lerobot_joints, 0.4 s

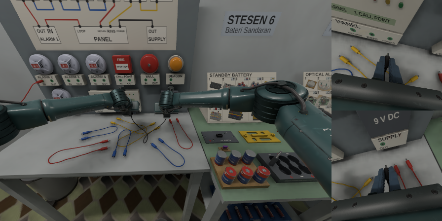R joints 101 12 -109 77 -121 60 80, 654 -24 85, 70 0 -71, 0 -100 0, 12. L joints 95 32 -101 83 -124 57 64, 675 166 85, 70 1 -72, 0 -100 -1, 11. Torso joints 255. Base. Head -2 31. Camera 119 -3 426, 85 -3 -52, -3 -100 0
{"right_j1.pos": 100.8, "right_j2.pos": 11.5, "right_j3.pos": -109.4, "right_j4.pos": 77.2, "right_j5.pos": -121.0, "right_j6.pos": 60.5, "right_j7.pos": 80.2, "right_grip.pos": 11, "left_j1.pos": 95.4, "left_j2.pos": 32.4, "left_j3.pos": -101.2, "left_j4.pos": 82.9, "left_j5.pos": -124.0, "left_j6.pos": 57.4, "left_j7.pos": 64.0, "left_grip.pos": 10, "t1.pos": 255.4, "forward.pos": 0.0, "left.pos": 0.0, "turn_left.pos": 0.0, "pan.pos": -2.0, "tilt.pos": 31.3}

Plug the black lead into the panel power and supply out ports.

{"right_j1.pos": 97.9, "right_j2.pos": 8.6, "right_j3.pos": -109.7, "right_j4.pos": 68.1, "right_j5.pos": -120.2, "right_j6.pos": 56.5, "right_j7.pos": 75.7, "right_grip.pos": 6, "left_j1.pos": 93.1, "left_j2.pos": 28.6, "left_j3.pos": -101.0, "left_j4.pos": 73.9, "left_j5.pos": -122.9, "left_j6.pos": 53.6, "left_j7.pos": 60.0, "left_grip.pos": 0, "t1.pos": 255.4, "forward.pos": 0.0, "left.pos": 0.1, "turn_left.pos": 0.0, "pan.pos": -2.0, "tilt.pos": 31.3}
